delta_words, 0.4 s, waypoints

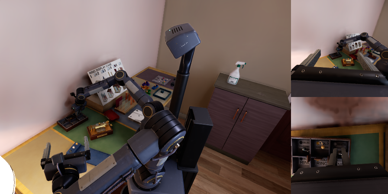R -456 889 1056, -27 95 15, 49 0 87, 12. L -228 485 408, -34 7 94, 94 0 34, 110. Base. Camera 1779, 5 54 84, 100 -10 0

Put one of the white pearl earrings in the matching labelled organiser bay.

R down 16 near 1 open 15 L right 0 tipaway 0 B500500500
